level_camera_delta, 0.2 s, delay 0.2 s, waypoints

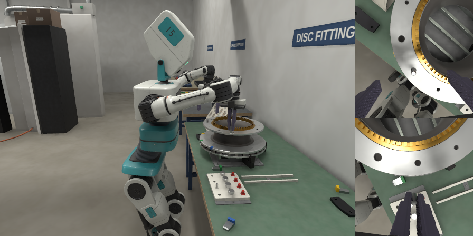R 297 404 1182, -1 100 -1, 89 0 -46, 10. L 199 366 1439, 0 100 0, 77 0 -63, 128. Base. Camera 665, 0 28 96, 100 1 0

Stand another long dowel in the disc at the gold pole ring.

R526498554501501499490 L500500500500500501500 B500500500
